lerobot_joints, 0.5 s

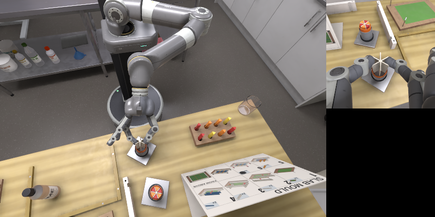R joints -69 89 -92 129 109 69 13, 669 -24 167, 74 -19 -64, -24 -97 1, 22, tips 0 -25 175, 30 108 170, 0 20 177, -30 95 176. Torso joints 881. Camera 856 -19 770, -44 18 -88, 25 97 7
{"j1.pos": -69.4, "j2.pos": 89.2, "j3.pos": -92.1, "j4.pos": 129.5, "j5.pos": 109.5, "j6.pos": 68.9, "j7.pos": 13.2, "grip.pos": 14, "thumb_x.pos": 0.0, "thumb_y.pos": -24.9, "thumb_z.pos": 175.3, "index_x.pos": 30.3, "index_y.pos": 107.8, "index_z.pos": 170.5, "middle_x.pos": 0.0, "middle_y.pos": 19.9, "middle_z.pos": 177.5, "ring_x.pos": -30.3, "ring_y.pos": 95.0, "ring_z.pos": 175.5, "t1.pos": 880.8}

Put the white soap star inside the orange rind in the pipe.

{"j1.pos": -69.7, "j2.pos": 94.3, "j3.pos": -86.3, "j4.pos": 129.4, "j5.pos": 118.0, "j6.pos": 67.4, "j7.pos": 12.8, "grip.pos": 4, "thumb_x.pos": 0.0, "thumb_y.pos": -19.0, "thumb_z.pos": 173.8, "index_x.pos": 30.3, "index_y.pos": 108.0, "index_z.pos": 170.1, "middle_x.pos": 0.0, "middle_y.pos": 9.3, "middle_z.pos": 173.9, "ring_x.pos": -30.3, "ring_y.pos": 95.1, "ring_z.pos": 175.5, "t1.pos": 880.9}
